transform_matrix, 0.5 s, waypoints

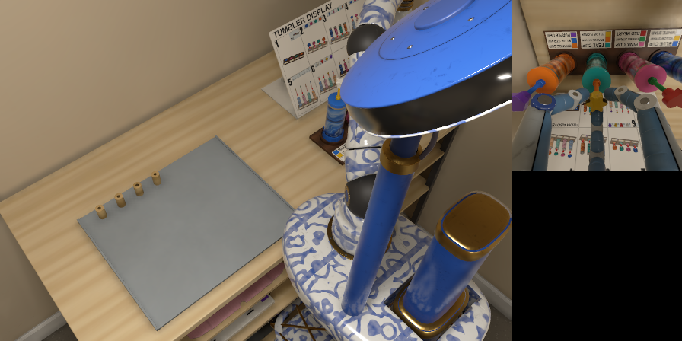R 403 -485 1097, 0 0 -100, 52 85 0, 25, tips 0 -20 145, 17 10 146, -19 11 146. Base. Camera -293 605 2084, 48 -38 -79, -64 -77 -2
matrix: -0.853 0.522 0.002 0.403 0.522 0.853 -0.002 -0.485 -0.003 0.000 -1.000 1.097; gripper: 0.025; thumb: 0.000 -0.020 0.145; index: 0.017 0.010 0.146; middle: -0.019 0.011 0.146
base: 0.000 0.000 0.000

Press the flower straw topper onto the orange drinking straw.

matrix: -0.853 0.521 0.002 0.392 0.521 0.853 0.000 -0.469 -0.002 0.001 -1.000 1.138; gripper: 0.062; thumb: 0.000 -0.039 0.146; index: 0.034 0.019 0.146; middle: -0.034 0.019 0.147
